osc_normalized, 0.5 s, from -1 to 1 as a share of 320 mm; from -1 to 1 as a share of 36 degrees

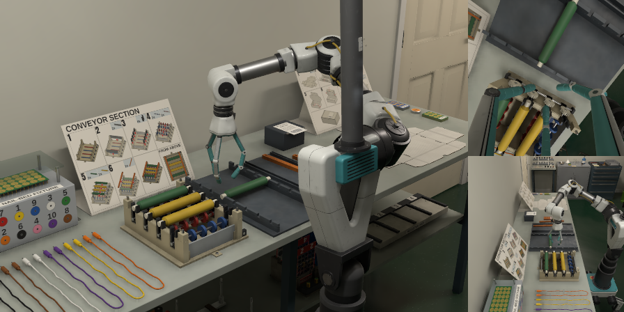R 512 -16 137, 0 1 -100, -100 0 0, 53, tips 0 -33 199, 28 16 199, -28 16 199. Base. Camera -959 1253 1033, 69 -61 -39, -66 -75 1

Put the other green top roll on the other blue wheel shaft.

[0.095, -0.337, -0.061, 0.000, 0.000, 0.000, 0.40, 0.000, 0.000, 0.000, 0.000, 0.000, 0.000, 0.000, 0.000, 0.000, 0.000, 0.000, 0.000]
